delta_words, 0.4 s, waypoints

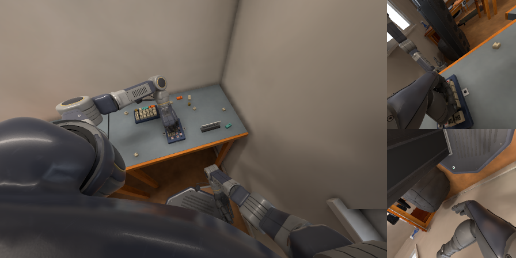R 167 783 -48, 34 -27 -90, 12 96 -24, 96, tips 15 -12 123, 21 106 124, 4 106 125, -13 107 122, -28 104 102. L -132 612 371, 0 100 0, -38 0 93, 0, tips 17 -39 106, 19 -51 106, 6 -43 74, -10 -40 66, -21 -39 59. Base. Camera 1439, 0 86 52, 100 0 0

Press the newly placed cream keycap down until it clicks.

R right 0 tipaway 0 L down 21 near 1 cw 1 tipleft 1 open 1t500497501i499500501m500500500r500500500l500500500 B500500500
